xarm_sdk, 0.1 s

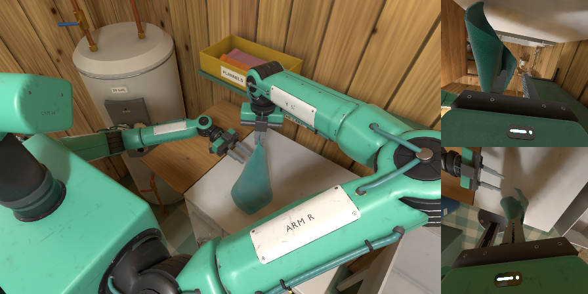R 531 -175 348, -1 -1 -100, 42 -91 1, 3. L 589 -102 161, -13 -98 -17, 99 -13 0, 36. Base. Camera 52 -377 899, 54 39 -75, 56 -83 -3
right.set_servo_cartesian([531.2, -174.5, 348.3, 179.5, 0.7, 24.7])
right.set_gripper_position(20)
left.set_servo_cartesian([588.9, -102.0, 161.3, 178.7, 80.4, 81.2])
left.set_gripper_position(278)
base.move(0.0, 0.0, 0.0)

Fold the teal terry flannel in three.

right.set_servo_cartesian([531.3, -174.5, 348.3, 179.5, 0.7, 24.5])
right.set_gripper_position(0)
left.set_servo_cartesian([585.9, -128.4, 159.3, 178.6, 80.4, 81.2])
base.move(0.0, -0.1, 0.0)
